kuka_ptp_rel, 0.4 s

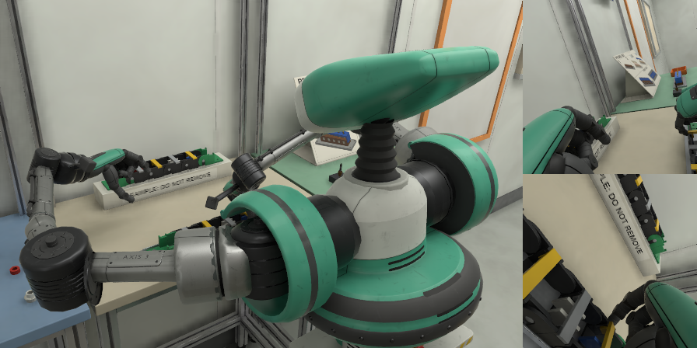R joints 110 17 -108 110 59 -96 87, 468 -34 922, 1 -41 -91, 100 -1 2, 33, tips 16 14 125, 15 78 125, 6 45 63, -10 43 56, -22 41 51. L joints 85 59 -74 75 149 -65 -54, 563 208 1033, -10 -60 -80, -48 73 -48, 47, tips 15 -4 124, 15 -89 125, 6 -44 74, -10 -40 66, -22 -39 60. Torso joints 232. Base. Camera -386 555 1562, 72 -53 -45, -58 -81 4

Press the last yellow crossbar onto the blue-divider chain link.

R: PTP_REL {A1 0.89, A2 -0.30, A3 -1.06, A4 0.02, A5 0.63, A6 0.90, A7 0.58}
R: GRIP(36.4)
R: SET_thumb({thumb_x 0.4, thumb_y -8.8, thumb_z 0.4})
R: SET_index({index_x -0.8, index_y 10.1, index_z 0.7})
L: PTP_REL {A1 0.05, A2 -0.06, A3 0.00, A4 -0.06, A5 -0.03, A6 -0.02, A7 0.05}
L: GRIP(46.7)
